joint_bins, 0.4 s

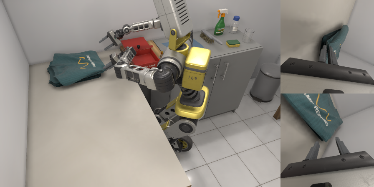R joints 79 55 -89 83 -82 22 -91, 643 -235 900, 72 48 -50, 54 8 84, 54. L joints 73 -17 -99 60 23 -103 22, 537 -58 838, 72 47 -50, 42 28 87, 7. Torso joints 334. Base. Camera -147 1008 1748, 27 -68 -68, -93 -37 -1

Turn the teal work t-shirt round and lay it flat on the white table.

106 124 140 115 142 121 59 133 128 128 128 128 128 128 128 18 128 128 128 128
